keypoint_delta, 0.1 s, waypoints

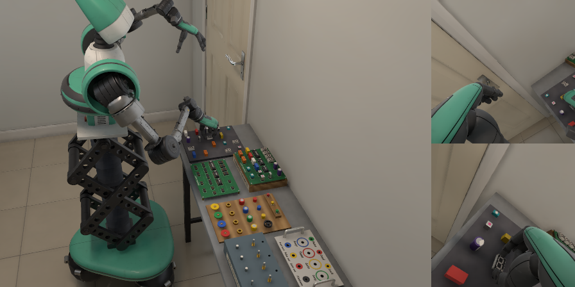R -2 1103 1572, 2 100 1, 96 -2 28, 12, tips 15 27 124, 16 64 125, 7 45 63, -10 43 56, -22 42 51. L -95 729 1717, 0 100 0, -96 0 -27, 96, tips 15 12 123, 21 -106 124, 4 -106 125, -13 -107 122, -28 -104 102. Base. Camera 1119, 1 59 81, 100 -2 0

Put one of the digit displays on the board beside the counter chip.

R511480470510500504486500496t502512497i502489497m500500500r500500500l501499500 L502500501 B500500500
